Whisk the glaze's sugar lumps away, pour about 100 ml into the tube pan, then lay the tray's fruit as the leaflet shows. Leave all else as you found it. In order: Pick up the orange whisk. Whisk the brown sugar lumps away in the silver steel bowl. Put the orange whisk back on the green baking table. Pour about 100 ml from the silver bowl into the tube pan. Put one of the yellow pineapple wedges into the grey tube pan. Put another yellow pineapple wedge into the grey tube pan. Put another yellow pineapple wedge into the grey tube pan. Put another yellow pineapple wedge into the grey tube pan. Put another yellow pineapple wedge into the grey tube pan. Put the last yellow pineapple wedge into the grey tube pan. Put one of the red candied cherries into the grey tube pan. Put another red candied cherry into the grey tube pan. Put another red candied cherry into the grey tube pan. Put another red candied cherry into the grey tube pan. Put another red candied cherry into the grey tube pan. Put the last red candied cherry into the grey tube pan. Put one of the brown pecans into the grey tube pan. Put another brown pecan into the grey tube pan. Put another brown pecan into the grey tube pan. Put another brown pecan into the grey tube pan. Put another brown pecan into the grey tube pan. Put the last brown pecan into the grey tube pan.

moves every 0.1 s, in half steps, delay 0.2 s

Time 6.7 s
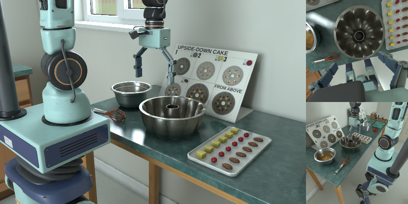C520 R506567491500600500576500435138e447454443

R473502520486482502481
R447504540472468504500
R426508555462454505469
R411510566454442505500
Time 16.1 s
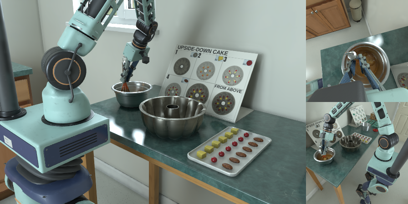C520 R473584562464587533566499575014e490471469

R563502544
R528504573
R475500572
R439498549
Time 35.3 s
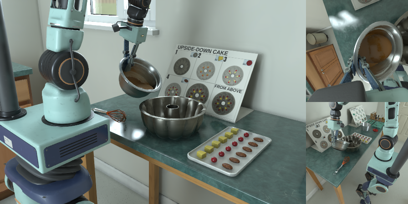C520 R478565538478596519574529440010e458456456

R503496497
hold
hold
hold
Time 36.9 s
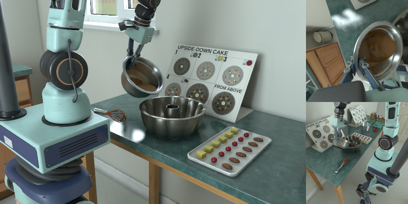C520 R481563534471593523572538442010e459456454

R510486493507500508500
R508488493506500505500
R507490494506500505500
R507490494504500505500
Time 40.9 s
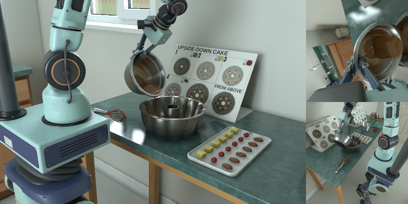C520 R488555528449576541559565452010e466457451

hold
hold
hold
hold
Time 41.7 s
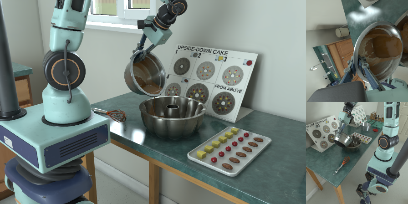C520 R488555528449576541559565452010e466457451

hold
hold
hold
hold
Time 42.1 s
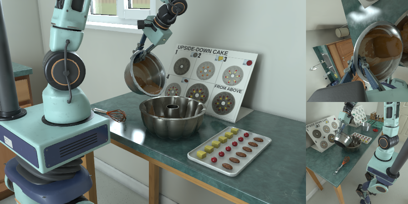C520 R488555528449576541559565452010e466457451

hold
R500498500499500498500
R493504504496500493500
R486512510490500488500
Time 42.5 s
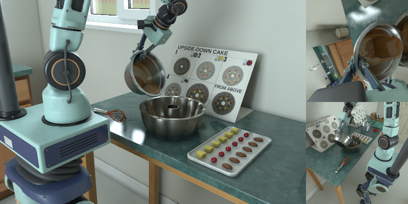C520 R488555528449576541559565452010e466457451

R478520517484500482500
R475524520481500476500
R473528520477500471500
R475528520477500471500
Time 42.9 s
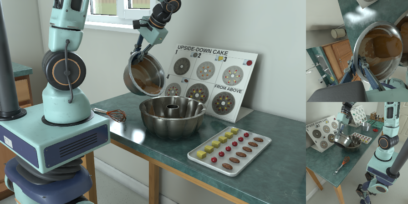C520 R486557531455582536564557448010e463456452

R482520518483500478500
R489510512490500486500
hold
R500500500
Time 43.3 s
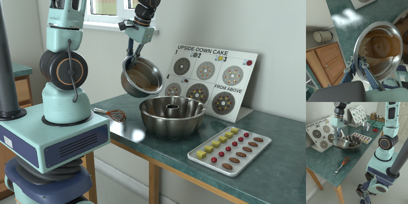C520 R480563535473594521573535441010e458456454

R500498500499502498500
hold
R499498498
hold
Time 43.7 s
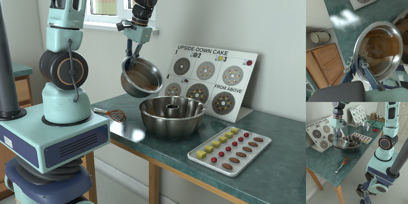C520 R480564535475595520573532440010e458456455

hold
hold
hold
hold
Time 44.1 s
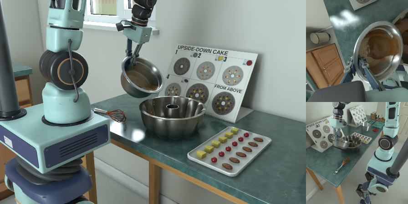C520 R480564535475595520573532440010e458456454

hold
hold
hold
hold
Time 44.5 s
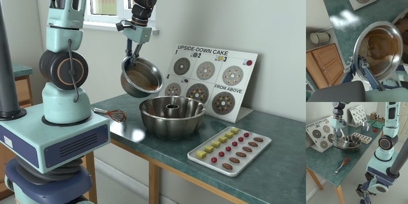C520 R480564535475595520573532440010e458456454

hold
hold
hold
hold
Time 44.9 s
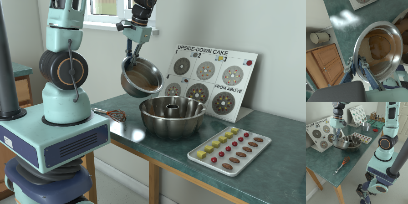C520 R480564535475595520573532440010e458456454

hold
hold
hold
hold
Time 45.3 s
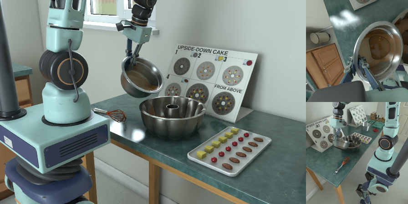C520 R480564535475595520573532440010e458456454

hold
hold
R498498501498500499500
R492500507496500495500
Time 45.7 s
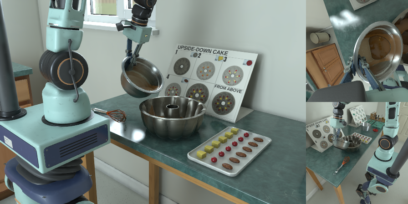C520 R480564535475595520573532440010e458456454

R484506515493498492500
R468514526488500487500
R457522538484500480500
R451526546483500476500
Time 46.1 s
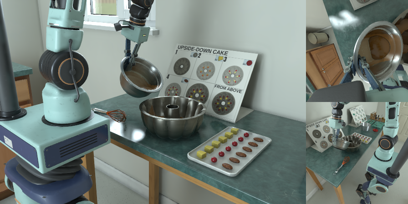C520 R478565537478596518575528440010e458456456

R450528550483500476500
R458532556480500475500
R467538564480500475500e512540597
R476546574480502475500
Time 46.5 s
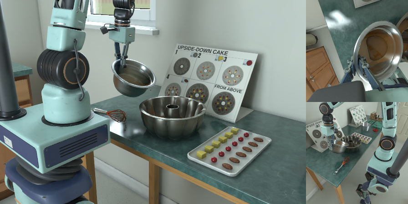C520 R468570546493600505578508437010e459459466

R488548579483502476500
R494552579483500478500
R499560575483500478500
R502572558488500481500
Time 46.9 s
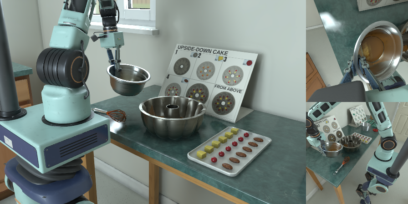C520 R463580561512599489577484438010e460471490

R502576537492498486500
R503568516495498491500
R504554505
R502538499499500498500
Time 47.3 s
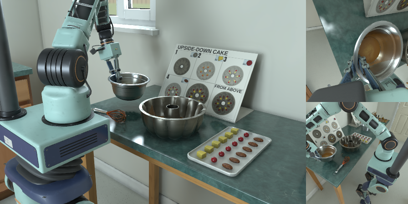C520 R462595574525595479574467441010e455489511

R501526498499500498526
R499512498
hold
hold
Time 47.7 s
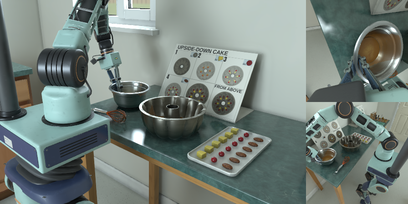C520 R462605575527594479573466441010e454494514

hold
hold
hold
hold
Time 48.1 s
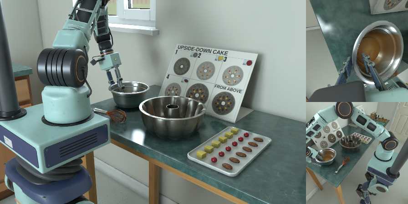C520 R462605574527594478573465441038e454494515

R495484504
R490462509
R483430513
R483404513501498502500
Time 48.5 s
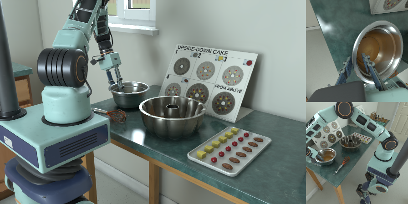C520 R462604575527594478573465441038e454494514

R499390496501492504500
R523398470501486504500
R546428437500480506500
R560466412500478506500
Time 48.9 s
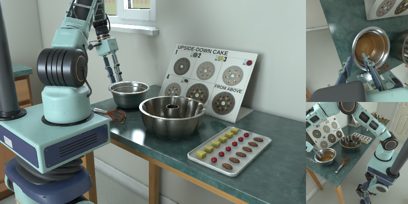C520 R460585576526594480575467443038e452487509

R566492397500478506500e535432406
R565502396500476508494e529442406
R569504392498476509500
R568504391498476509500
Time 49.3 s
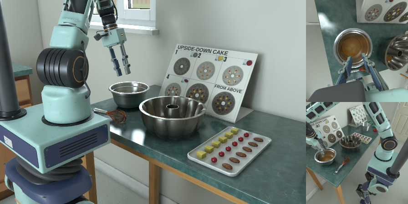C520 R472575559525596485585471455038e459470490

R568504391498476509500
R568504391498476507500
R568504391500476506500
R566504391500476508500
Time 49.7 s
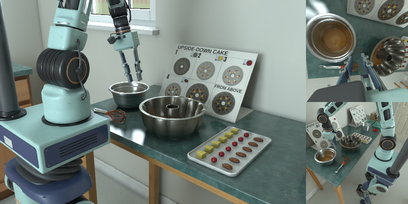C520 R486576536521597490593477472032e460460470

R566504391498476509500
R567504393498476507500
R569504392500476506500
R567504393500474506500
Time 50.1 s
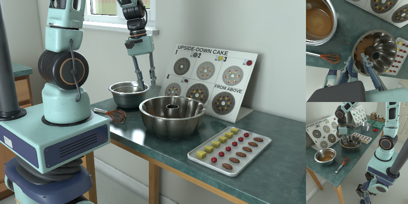C520 R501577512517598494598482489032e456456454

R567504393498474507500
R565504394498476507500
R568504391500474508500
R569504388500474508500
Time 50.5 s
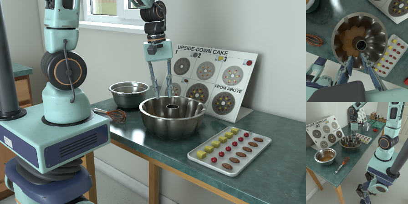C520 R516578489513599498599488507032e454454447

R568504391500474506500
R567506393498474507500
R563520396498474507500
R559538404498474507500
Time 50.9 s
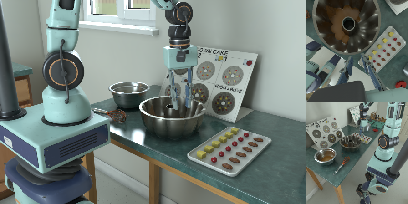C520 R531579466507600501597493525032e460455445

R542566429497474505500
R524586460497478505500
R510578485497484503500
R503554497498490501500
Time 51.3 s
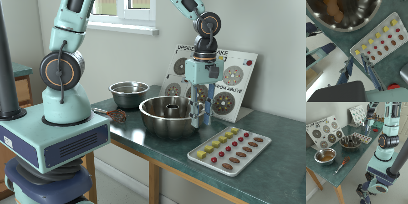C520 R543587446501600501591499542032e476460442

R499524502
hold
hold
hold
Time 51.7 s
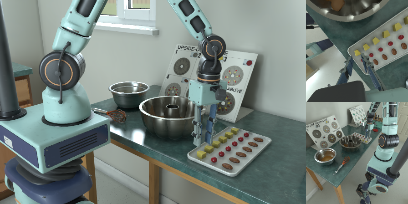C520 R545600444499600500587501550032e487464442

R501510502
R504522505499498498500
R504536505
R504544505499498498500
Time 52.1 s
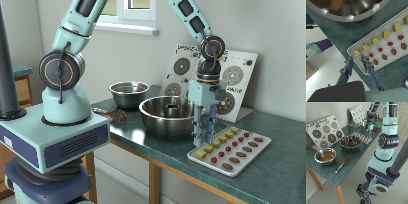C520 R545600444499600500587501550032e487464442

R502540501
R500528500
R500514500
hold
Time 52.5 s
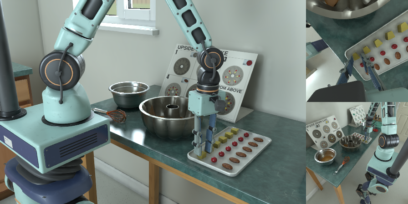C520 R545609445500600499586500551032e493468443

hold
R500498500500500500490
hold
R500500500
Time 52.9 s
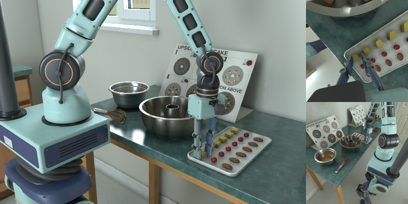C520 R545610445500600500586500551032e494469443

hold
hold
hold
R500484500500506500500
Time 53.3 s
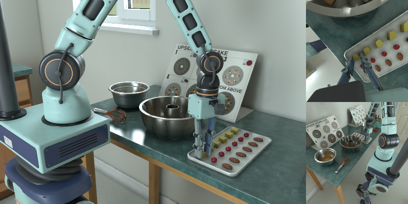C520 R545610445500600500586500551023e494469443

R500464500500516500500
R500434500500532500500
R497406503500548500500
R481396522502566499500
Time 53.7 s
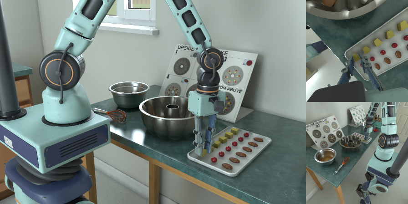C520 R545607445500600500589500546023e491467444

R465404544500578500500
R447432570501582502500
R433464590501580502500
R425484599501578502500
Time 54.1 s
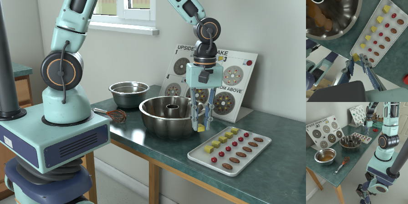C520 R542586449501600500600499502023e474459446

R425492599501576502500
R425494601501576502500
R427496598502572501500
R432504589502568501500
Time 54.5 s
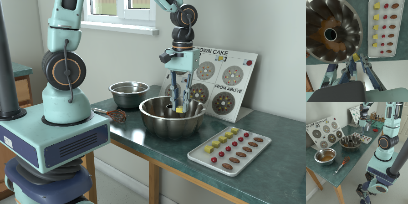C520 R526581470500600500584499446023e461455447

R445514570502560501500
R467526543501542502500
R487532518501524502500
R498522507
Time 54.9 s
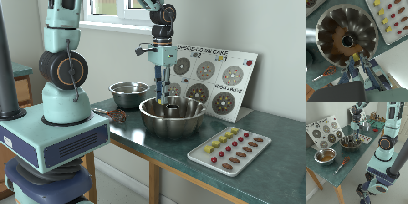C520 R512581488500600500548500412023e456455449

R500508500502504499500
hold
hold
hold
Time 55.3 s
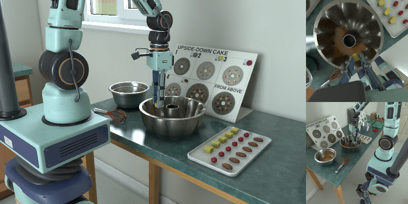C520 R510586490500600500538500407023e459456452

hold
hold
R502512499
R502530501
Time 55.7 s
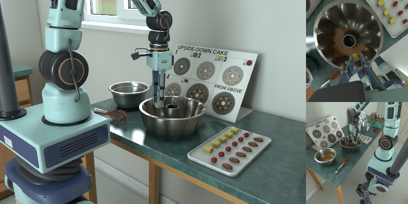C520 R510586490500600500538500407023e459455452

R504558501
R504576499498498501500
R502578499
R500570500
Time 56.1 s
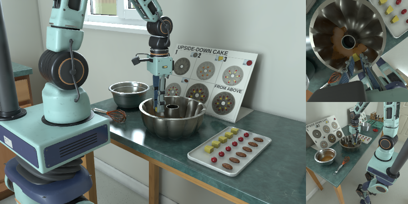C520 R511592490500600500538500407023e463457455

R500550500502500499500
R500530500502500499505
R500514500
hold
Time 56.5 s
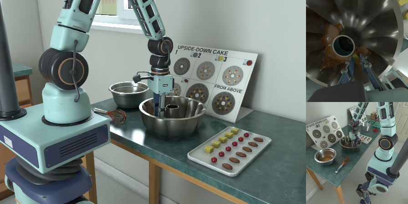C520 R511607490500600499538500408023e474462464

hold
hold
hold
R500482500500504500500
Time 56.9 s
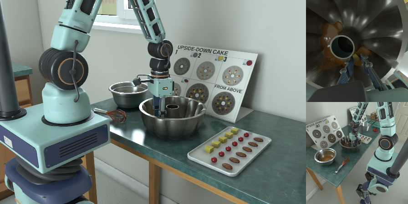C520 R511609490500600500538500408028e475463465

R500460500500508500504
R500424500500514500500
R501400498500520500500
R514396485500528500500
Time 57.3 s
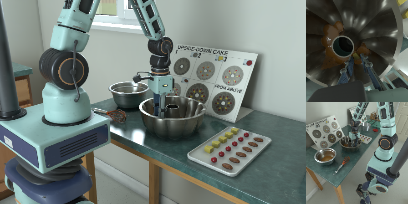C520 R511605490500600500536500407029e472461462

R533412470500532500500
R562452447501536502500
R585490427499540502500
R600510415498544501500
